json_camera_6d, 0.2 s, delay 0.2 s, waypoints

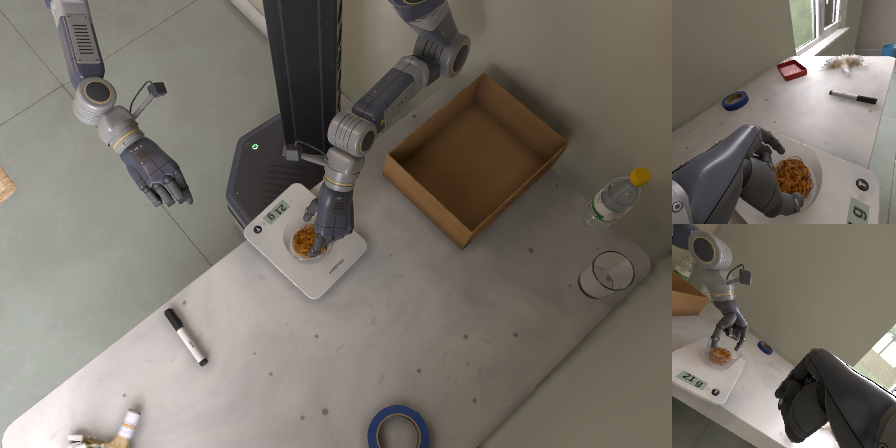R -280 -47 1121, 36 67 65, 58 38 -72, 0, tips 21 44 80, 18 47 124, 6 43 74, -10 40 66, -22 39 59. L -52 22 1185, -39 38 84, -11 -92 36, 40, tips 15 -8 124, 15 -84 125, 6 -43 69, -10 -41 59, -22 -40 54. Camera 1188, 0 -37 -93
{"right": {"position": [-0.280, -0.047, 1.121], "rotation": [0.730, -0.635, 0.255, 0.582, 0.381, -0.718], "gripper": 0.000, "thumb": [0.021, 0.044, 0.080], "index": [0.018, 0.047, 0.124], "middle": [0.006, 0.043, 0.074], "ring": [-0.010, 0.040, 0.066], "little": [-0.022, 0.039, 0.059]}, "left": {"position": [-0.052, 0.022, 1.185], "rotation": [-0.915, -0.045, -0.402, -0.113, -0.925, 0.363], "gripper": 0.040, "thumb": [0.015, -0.008, 0.124], "index": [0.015, -0.084, 0.125], "middle": [0.006, -0.043, 0.069], "ring": [-0.010, -0.041, 0.059], "little": [-0.022, -0.040, 0.054]}}

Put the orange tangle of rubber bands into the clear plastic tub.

{"right": {"position": [-0.281, -0.047, 1.121], "rotation": [0.732, -0.634, 0.251, 0.578, 0.382, -0.720], "gripper": 0.000, "thumb": [0.021, 0.044, 0.080], "index": [0.018, 0.048, 0.125], "middle": [0.006, 0.043, 0.074], "ring": [-0.010, 0.040, 0.066], "little": [-0.021, 0.039, 0.060]}, "left": {"position": [-0.052, 0.022, 1.185], "rotation": [-0.915, -0.046, -0.402, -0.113, -0.925, 0.363], "gripper": 0.041, "thumb": [0.015, -0.008, 0.125], "index": [0.015, -0.084, 0.125], "middle": [0.006, -0.043, 0.074], "ring": [-0.010, -0.042, 0.064], "little": [-0.021, -0.039, 0.059]}}
